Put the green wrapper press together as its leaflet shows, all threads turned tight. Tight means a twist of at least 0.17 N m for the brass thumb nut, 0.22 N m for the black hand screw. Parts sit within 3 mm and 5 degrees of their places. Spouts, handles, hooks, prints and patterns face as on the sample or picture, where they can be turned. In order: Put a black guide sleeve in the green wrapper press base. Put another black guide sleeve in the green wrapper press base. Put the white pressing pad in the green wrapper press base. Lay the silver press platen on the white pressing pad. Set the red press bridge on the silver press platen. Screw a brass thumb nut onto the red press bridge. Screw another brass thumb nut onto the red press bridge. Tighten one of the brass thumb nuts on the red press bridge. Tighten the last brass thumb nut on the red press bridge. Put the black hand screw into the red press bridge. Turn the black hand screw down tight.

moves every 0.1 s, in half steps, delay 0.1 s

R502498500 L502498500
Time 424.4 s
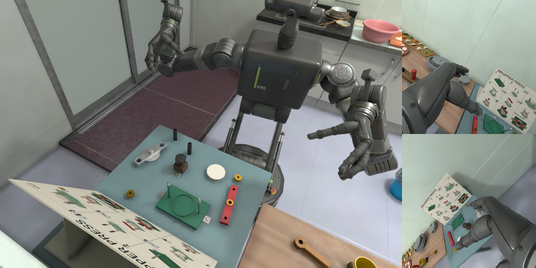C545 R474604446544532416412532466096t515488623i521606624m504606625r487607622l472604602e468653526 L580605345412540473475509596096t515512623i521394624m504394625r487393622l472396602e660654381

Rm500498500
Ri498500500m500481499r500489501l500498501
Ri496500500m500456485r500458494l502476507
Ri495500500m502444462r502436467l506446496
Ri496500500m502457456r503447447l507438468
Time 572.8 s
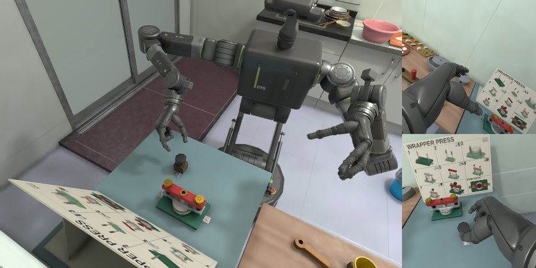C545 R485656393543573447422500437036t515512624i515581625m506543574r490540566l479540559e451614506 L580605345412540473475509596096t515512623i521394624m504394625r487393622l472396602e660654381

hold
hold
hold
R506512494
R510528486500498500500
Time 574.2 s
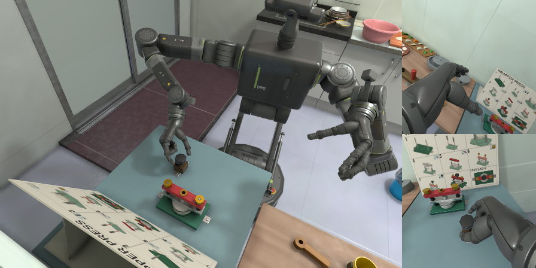C545 R489668388544573447423500436036t515512624i515581625m506543574r490540566l479540559e450613496 L580605344412540473475509596096t515512623i521394624m504394625r487393622l472396602e660654381

R500500500
Rt500505500i500495500
Rt500504500i500495500
Rt500504500i500495500
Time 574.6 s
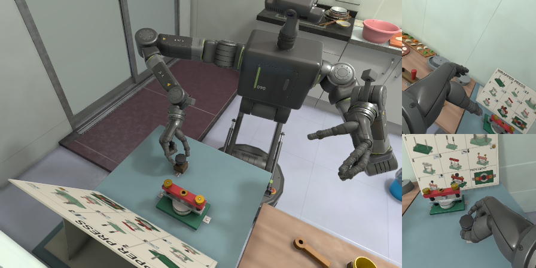C545 R489668388544573447423500436029t515516624i515576625m506543574r490540566l479540559e450613496 L580605344412540473475509596096t515512623i521394624m504394625r487393622l472396602e660654381

Ri500495500
Rt500504500i500495500
Rt500502500i500498500
Rt500507499i501493499m500500499r500500499l500500499
Rt501513497i502488497m500500497r500500497l500500497
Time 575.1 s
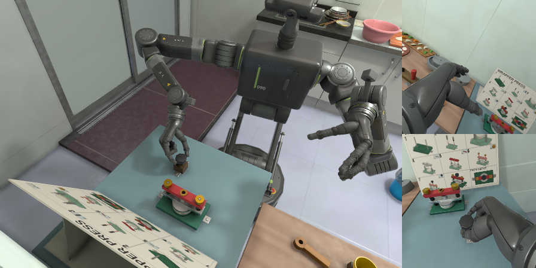C545 R489668388544573447423500436024t515519624i515573626m506543574r490540566l479540559e450613496 L580605344412540473475509596096t515512623i521394624m504394625r487393622l472396602e660654381

R502498502t501514497i502486497l501500497
R502496502t501515497i501485497m500500497r500500497
R502484502m500500497r500500497l501501498
R502468500m500500497l501501498
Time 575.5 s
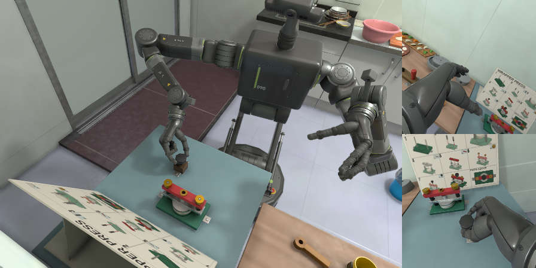C545 R489667388544573447423500436022t515520624i515571625m506543570r490540562l479540556e450613496 L580605344412540473475509596096t515512623i521394624m504394625r487393622l472396602e660654381

R502450500m500500497r500500497l500500498
R502438494m500500497r500501497l500500498
R505426470502494500500
R508420440502490500500m500500497r500501497l500501498
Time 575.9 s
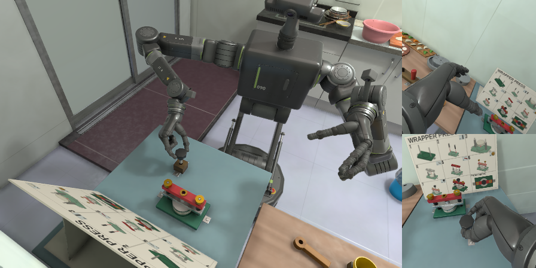C545 R489657387544573448423500436022t515520624i514571625m506543566r490541559l479540553e450611497 L580605345412540473475509596096t515512623i521394624m504394625r487393622l472396602e660654381

R509422408502486502500
R511432394500484502500e511444402
R511444384500484500500m500501499r500501499l500501499e517442396
R511454382500484500500e525448393
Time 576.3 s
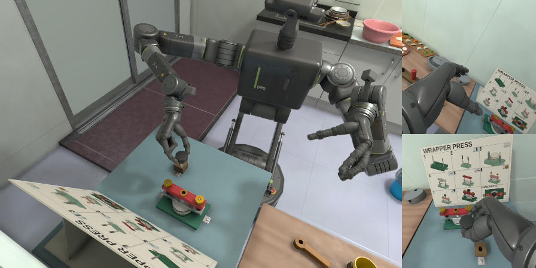C545 R491645368549574453430501428022t515520624i514571625m506543564r490541557l478541552e451601480 L580605344412540473475509596096t515512623i521394624m504394625r487393622l472396602e660654381

R511472388500486500500e529462397
R511490404498488502500m500501499r500501499e529476411
R508510436e520496437
R503520470
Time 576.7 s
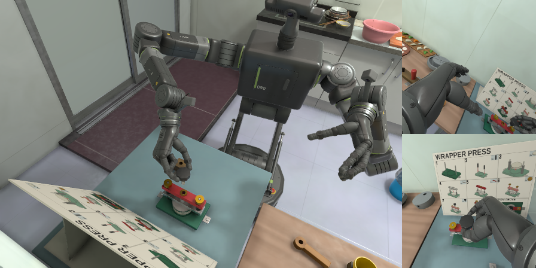C545 R493641351552574457436501423023t515520624i514571625m506545563r490542556l478542551e455596466 L580605344412540473475509596096t515512623i521394624m504394625r487393622l472396602e660654381

R500518494500500500500
hold
hold
hold
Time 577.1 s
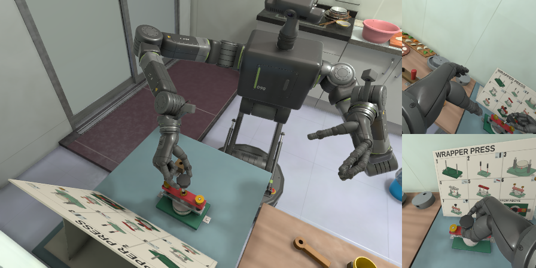C545 R493644349552574457437500423023t515520624i514571625m506545563r490543556l478542551e456597462 L580605344412540473475509596096t515512623i521394624m504394625r487393622l472396602e660654381

hold
R500506500
R500512500
R500514500
R502510502
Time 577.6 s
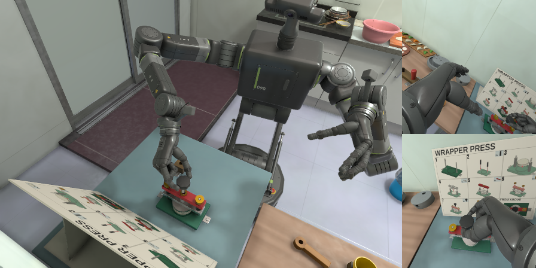C545 R493646348552574457436501423023t515520624i514571625m506545563r490543556l478542551e456597461 L580605344412540473475509596096t515512623i521394624m504394625r487393622l472396602e660654381

R502510502
R502510502
hold
hold
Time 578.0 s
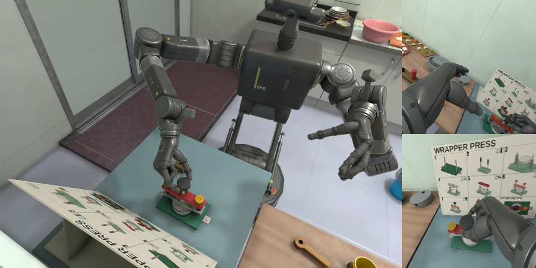C545 R493648348552574457437500423023t515520624i514571625m506545563r490543556l478542551e456599461 L580605345412540473475509596096t515512623i521394624m504394625r487393622l472396602e660654381

hold
Rt501511498i502490498
Rt500504500i500497500
Rt500499500i500501500
Rt500499500i500502500
Rt500499500i500502500
Rt500498500i500503500
hold
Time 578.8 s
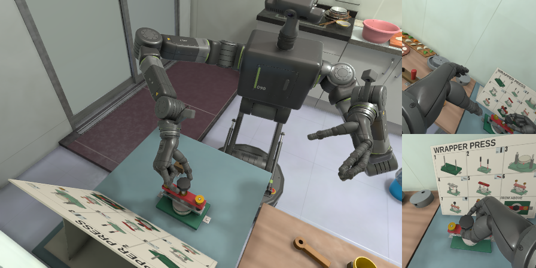C545 R493649348552574457437500423027t515517624i515573625m506545563r490543556l478542551e456599461 L580605344412540473475509596096t515512623i521394624m504394625r487393622l472396602e660654381

hold
Ri500501500m500500501r500500501l500500501
Rt500501500i500501500m500499505r500500503l501498503
Rm500499506r500499504l501497504
Rt500502500m500500506r500498507l500499504
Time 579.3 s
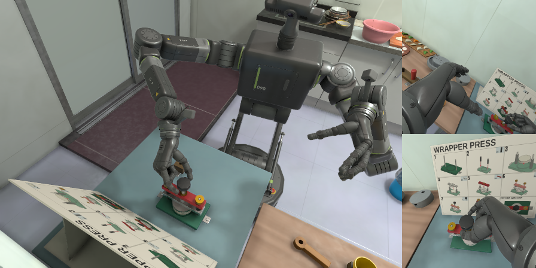C545 R493649348552574457436500423029t515516624i515576625m506544565r490542558l478541553e456599461 L580605344412540473475509596096t515512623i521394624m504394625r487393622l472396602e660654381

Rt500501500m500500506r500499504l500499502
Rr499500503l500500502
R508498498m500499503r500500502
R520498489l500500502
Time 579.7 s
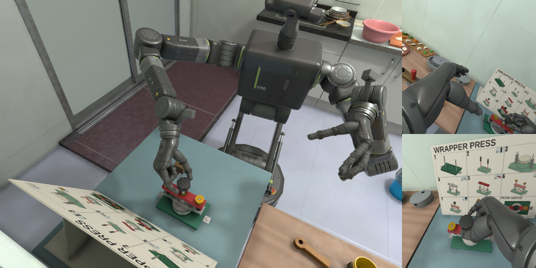C545 R493649348552574457436500423028t515517624i515576625m506544572r490541563l478539557e456599461 L580605344412540473475509596096t515512623i521394624m504394625r487393622l472396602e660654381

R532498487
R536498495m500500501r500499501l501500502
R509498520r500499501e498496508
R461498551r500500501e481500551
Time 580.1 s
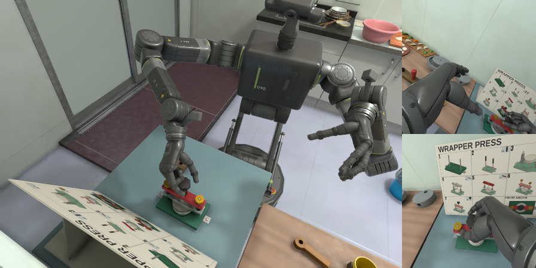C545 R498649347552574457437500423028t515517624i515576625m506543573r490540565l479539559e457599458 L580605344412540473475509596096t515512623i521394624m504394625r487393622l472396602e660654381

R433496550r500500501l500500501e476504563
R435500522e487504534
R481498475500500498500i501496500e509496478
R540500439i500499500e528490429
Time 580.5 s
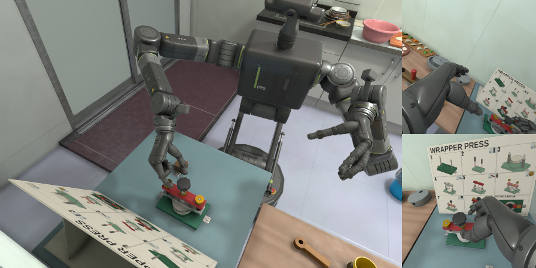C545 R487648352553573457436500423028t515517624i515576626m506543574r490540566l479539560e455599465 L580605345412540473475509596096t515512623i521394624m504394625r487393622l472396602e660654381

R574500446
R572498488t502504500
R525498535
R470498571
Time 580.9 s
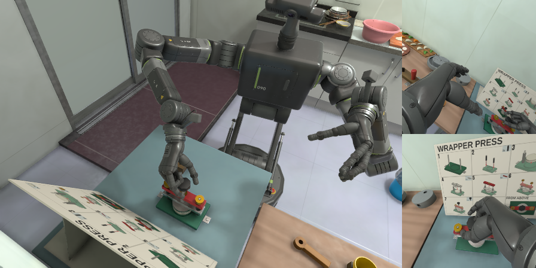C545 R498649347553574458436501423028t515517624i515576626m506543574r490540566l479539560e457598458 L580605344412540474475509596096t515512623i521394624m504394625r487393622l472396602e660654381

R432500556e474506565
R426500512i500493499e489496528
R471496463i500492499e513488468
R530500429i500498500e530492425
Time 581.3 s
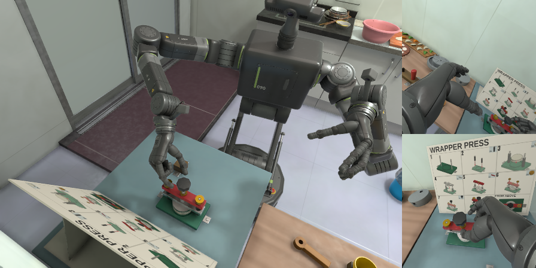C545 R488649352553573457436501423027t515518624i515576625m506543574r490540566l479539560e454599466 L580604345412540473475509596096t515512623i521394624m504394625r487393622l472396602e660654381

R572500446e528494431
R576500490i500501500
R531500539t502509500
R472496575t500502500
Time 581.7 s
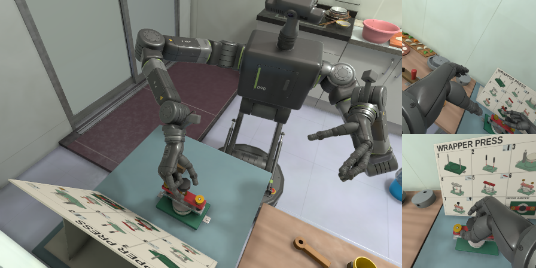C545 R497649345553574458436501423028t515517624i515576625m506543574r490541565l479539560e458598456 L580605344412540474475509596096t515512623i521394624m504394625r487393622l472396602e660654381

R436498558
R428498514t500499500i500493500e489500530
R469498463i500492500e513488468
R530498429i500498500e532486423
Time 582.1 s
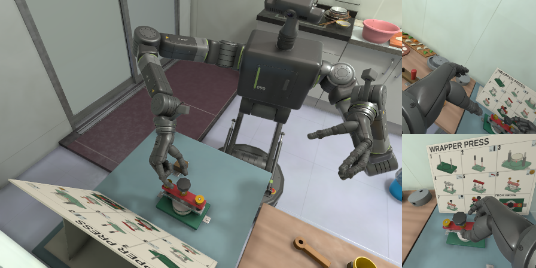C545 R488649352553573457436501423027t515518624i515577625m506543574r490540566l479539560e454599466 L580604345412540473475509596096t515512623i521394624m504394625r487393622l472396602e660654381

R572502446e530490429
R578502490t503507500i500501500e513500468
R531502539t503509500
R472496575t501503500
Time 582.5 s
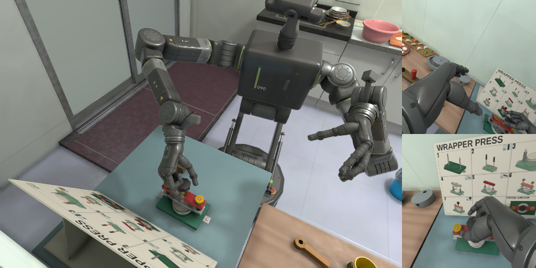C545 R498650347553574458436501423027t515518624i515576625m506543574r490540566l479539560e458598458 L580605344412540474475509596096t515512623i521394624m504394625r487393622l472396602e660654381

R434496558t500501500
R428498512t499499500i499493499
R471498463i500492499e513490468
R532500429i500498500e532486423
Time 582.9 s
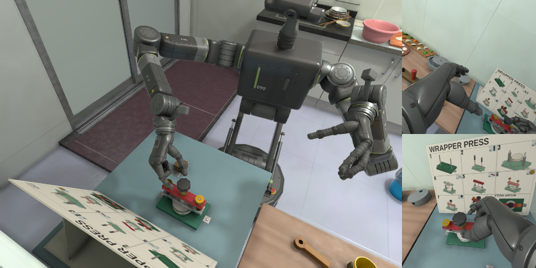C545 R487649351553573457436501423027t515518624i515576625m506543574r490540566l479539560e455599464 L580605345412540473475509596096t515512623i521394624m504394625r487393622l472396602e660654381

R572500446e530490429
R578500490t504507500i500501500e513500468
R531500539t504509500
R472496575t501503500
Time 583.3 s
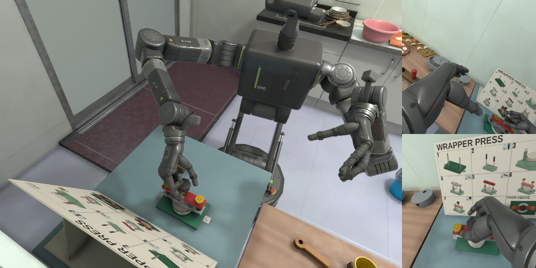C545 R498650347553574458436501423027t515518624i515576625m506543574r490540566l479539560e458598458 L580605344412540474475509596096t515512623i521394624m504394625r487393622l472396602e660654381

R434498558t500501500
R428500514t500499500i500493500
R471498463t500499500i500492500e513488468
R532500429i500498500e532484425
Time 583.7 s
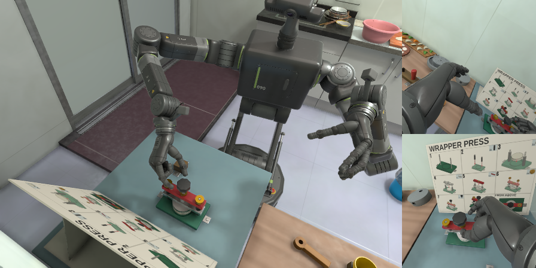C545 R487650351553573457436501423027t515518624i515576625m506543574r490540566l479539560e455599464 L580605345412540473475509596096t515512623i521394624m504394625r487393622l472396602e660654381

R574498444
R576500492i500501500
R531500541t503508500
R472498575t501502500
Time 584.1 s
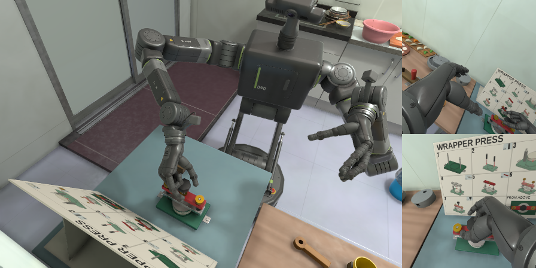C545 R498650347553574458436501423028t515517624i515576625m506543574r490540566l479539560e458598458 L580605344412540474475509596096t515512623i521394624m504394625r487393622l472396602e660654381

R434498558t500501500e474506567
R426498512t499500500e491494526
R469496463i500492500e513486468
R530500429i500498500e532488423
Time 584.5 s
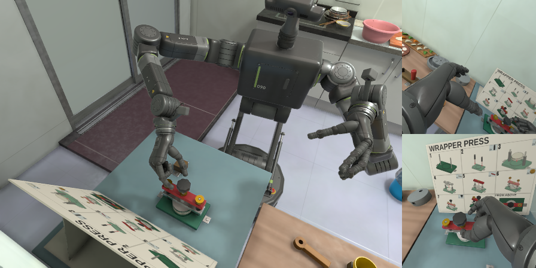C545 R487650352553573457436501423027t515518624i515577625m506543574r490540566l479539560e454598466 L580604345412540473475509596096t515512623i521394624m504394625r487393622l472396602e660653382

R574502444
R576500492t503507500i500501500
R531500541t503509500
R472496575t501502500
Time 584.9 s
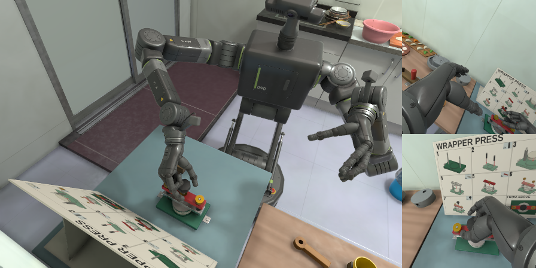C545 R498651347553574458437501423027t515518624i515576626m506543574r490540566l479539560e458598458 L580605344412540474475509596096t515512623i521394624m504394625r487393622l472396602e660654381

R434498558e474506567
R428498512e493494526 Le502498504
R471496463i500493499
R530500429i500498500
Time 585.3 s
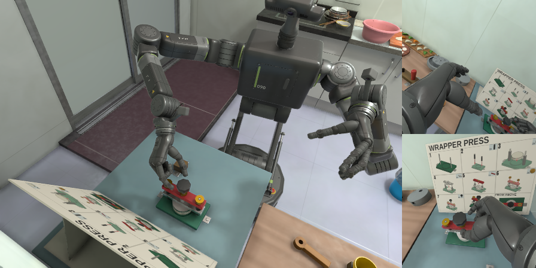C545 R487651351553573457436501423027t515518625i515576625m506543574r490540566l479539560e455597464 L580605345412540473475509596096t515512623i521394624m504394625r487393622l472396602e660654382

R572500444
R576500490i500501500e513502466
R533500539t503509500e489506522
R472498575t501502500e470506571
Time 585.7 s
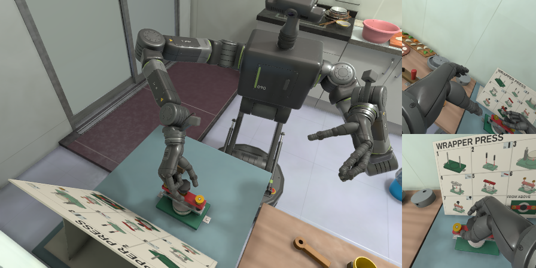C545 R497651345553574458436501423028t515517625i515576625m506543574r490540565l479539560e459598456 L580605344412540473475509596096t515512623i521394624m504394625r487393622l472396602e660654381

R434498560e472506569
R424498514i499495500
R469498463i500492500e509504472
R532500429i500498500e524512427
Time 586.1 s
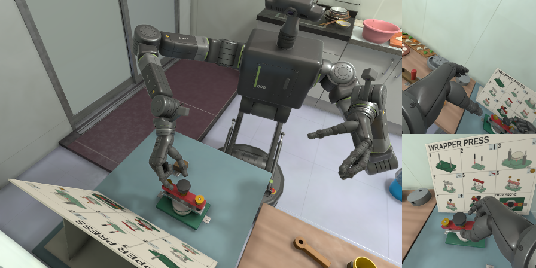C545 R487651352553573457436501423027t515518625i515577626m506543574r490540566l479539560e455598466 L580604345412540473475509596096t515512623i521394624m504394625r487393622l472396602e660653382

R566502442e524512431
R557498480i500501500e511508468
R518498517t503509500e496500510
R487494538t501504500
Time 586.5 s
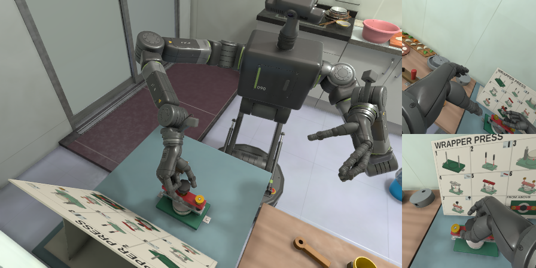C545 R496652345553574458437501423028t515517625i515576626m506543574r490540566l479539560e458600457 L580605344412540474475509596096t515512623i521394624m504394625r487393622l472396602e660654381

R477496533t500501500
R483498518
Rt499499500
hold
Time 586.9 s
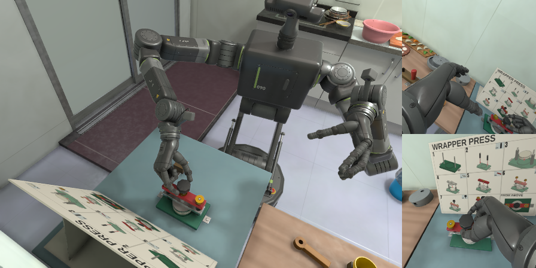C545 R493651349553573457436501423027t515518625i515576626m506543574r490540566l479539560e456600461 L580605344412540473475509596096t515512623i521394624m504394625r487393622l472396602e660654381

hold
hold
R530498499
R546498499
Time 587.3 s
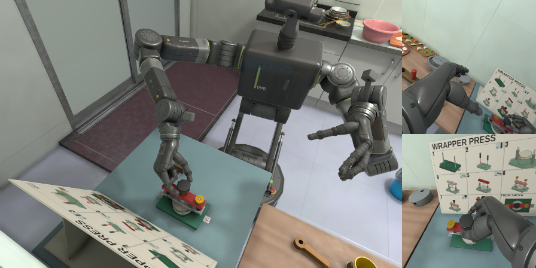C545 R494651349553573457436501423027t515518625i515576626m506543574r490540566l479539560e456600461 L580605344412540473475509596096t515512623i521394624m504394625r487393622l472396602e660654381

R515500524
R459498549
R427498530i500495500e485498546
R440498490i499489499e502490500
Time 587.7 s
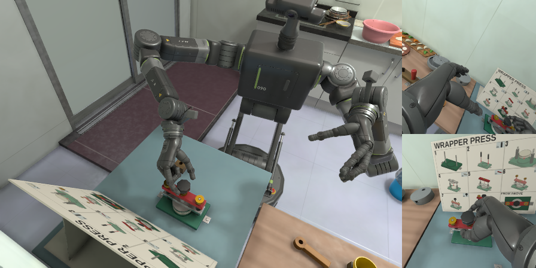C545 R491652353553573457436501423029t515518625i515579626m506543574r490540566l479539560e454601466 L580605344412540474475509596096t515512623i521394624m504394625r487393622l472396602e660654381

R500496442e524486441
R554502430i500499500e532494419
R579500466i500501500
R560502514t504510500
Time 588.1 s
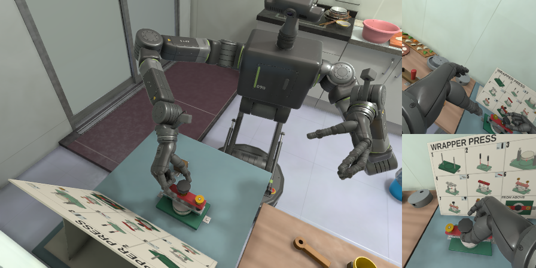C545 R493651345553573458437501422034t513511625i515575625m506543574r490540566l479539560e457599459 L580605345412540473475509596096t515512623i521394624m504394625r487393622l472396602e660654381

R498498562
R452498575t501501500e470506577
R425498536
R442498488i500491500
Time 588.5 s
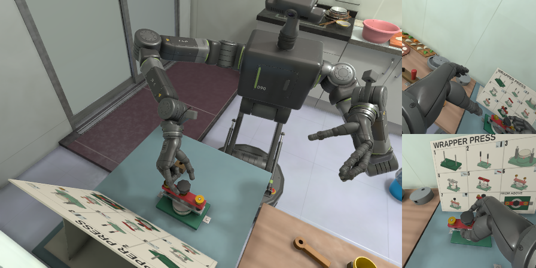C545 R491652353553573457436501423028t515518625i515579625m506543574r490540566l479539560e454600466 L580605344412540473475509596096t515512623i521394624m504394625r487393622l472396602e660654381

R500498442i500496500
R554500432i500499500e532490421
R579500468i500501500e521496449
R562502514t504510500i500501500
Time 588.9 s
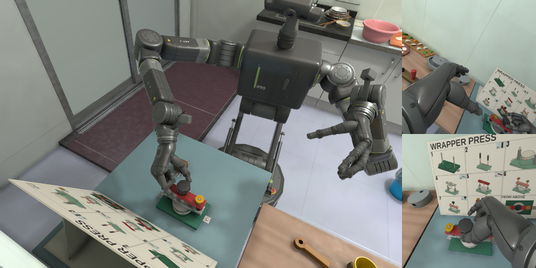C545 R495652344553573458437501422031t514514625i515575625m506543574r490540566l479539560e458599456 L580605345412540473475509596096t515512623i521394624m504394625r487393622l472396602e660654381

R502498560t501505500
R452498575t500501500
R425498536
R440498488i500491500e502488500
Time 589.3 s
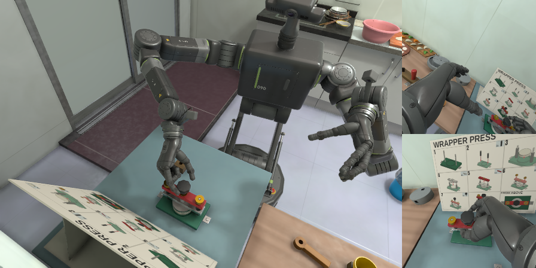C545 R490652354553573457436501423028t515518625i515579626m506543574r490540566l479539560e454601466 L580605344412540473475509596096t515512623i521394624m504394625r487393622l472396602e660654381

R500498442i500496500
R556500430i500499500
R581498468
R560502516t504510500
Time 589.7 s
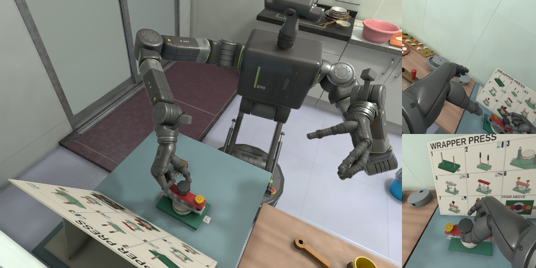C545 R493652345553573458437501422034t513511625i515575626m506543574r490540566l479539560e457599458 L580605345412540473475509596096t515512623i521394624m504394625r487393622l472396602e660654381

R500498562e479502551
R452500575t501501500
R425498536
R442498488t500499500
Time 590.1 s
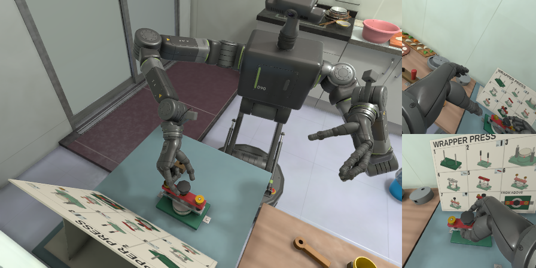C545 R492653353553574457436501423030t515518625i515582626m506543574r490540566l479539560e455600463 L580605344412540473475509596096t515512623i521394624m504394625r487393622l472396602e660654381

R500496442
R556500430e532494419
R581500468
R562502516t504510500
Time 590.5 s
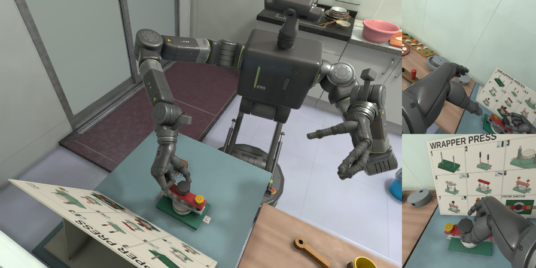C545 R495653344553573458437501423031t514514625i515576626m506543574r490540566l479539560e458599455 L580605344412540473475509596096t515512623i521394624m504394625r487393622l472396602e660654381

R500498560
R452496575t500502500e470504579
R425498536
R442498488i499490499
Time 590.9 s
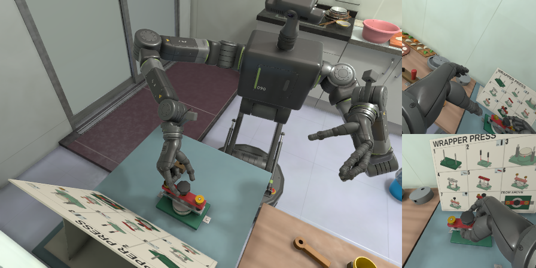C545 R490653354553573457436501423028t515518624i515579626m506543574r490540566l479539560e454600466 L580605344412540473475509596096t515512623i521394624m504394625r487393622l472396602e660654381

R502500442
R554500430t500499500i500499500e532492421
R577500464i500501500
R554502506t504510500
